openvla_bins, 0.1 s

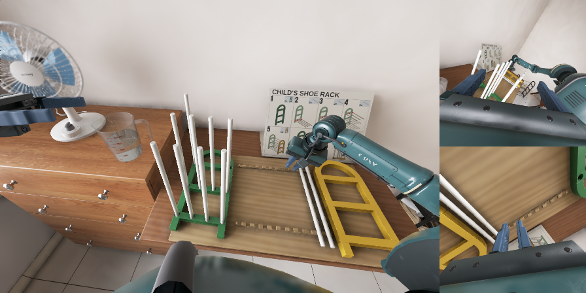R 264 70 637, -13 56 82, -90 -41 14, 17. L -301 -75 338, 97 -11 23, 25 41 -88, 110. Base. Camera 582, 0 -74 -67

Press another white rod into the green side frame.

139 132 130 139 128 110 40 128 128 128 128 128 128 255 128 128 128
